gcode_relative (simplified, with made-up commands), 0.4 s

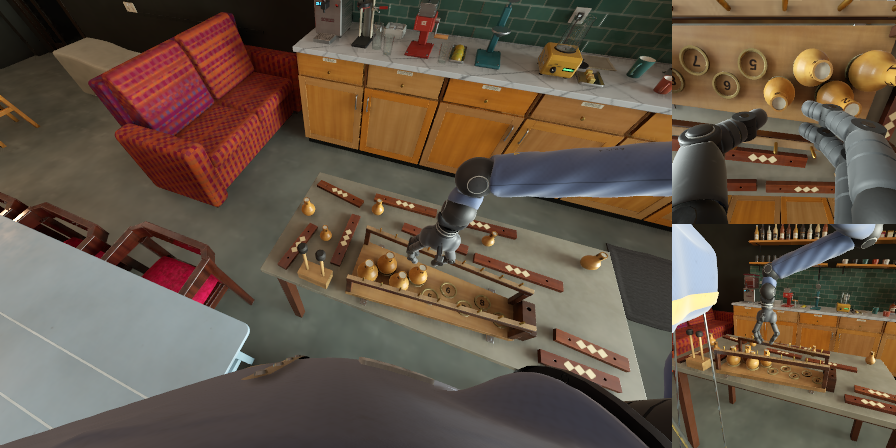R 534 -279 175, 1 2 -100, 30 95 2, 41, tips 0 -32 177, 15 31 178, -15 31 179. Base. Camera 128 -5 934, 57 4 -82, 5 -100 -1

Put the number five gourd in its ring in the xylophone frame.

G91 G1 X41.4 Y58.8 Z47.0 A0.0 B0.0 C0.0 S41.1
